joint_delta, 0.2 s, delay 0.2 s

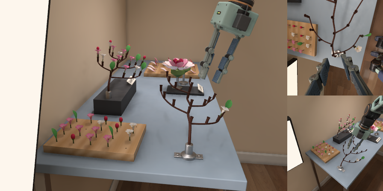R joints 33 1 -1 126 22 43 18, 395 -163 228, 31 10 -95, -87 -37 -32, 35. Torso joints 403. Base. Camera 472 582 401, 14 -94 -31, -99 -15 1

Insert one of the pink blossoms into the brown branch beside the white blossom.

R435610547357422545498500 B500500500
